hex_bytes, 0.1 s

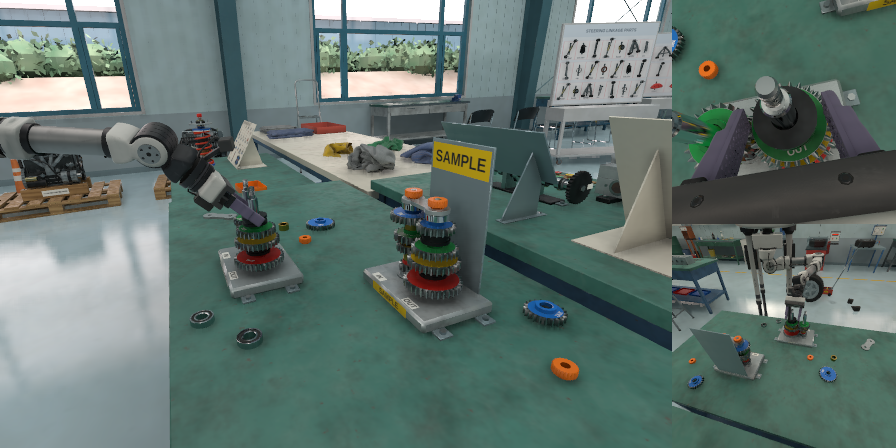R -180 245 738, 66 70 27, 39 -1 -92, 63. Base. Camera 389, -1 35 94, 100 3 0

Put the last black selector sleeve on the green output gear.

81B8017F78008008006D2800800800
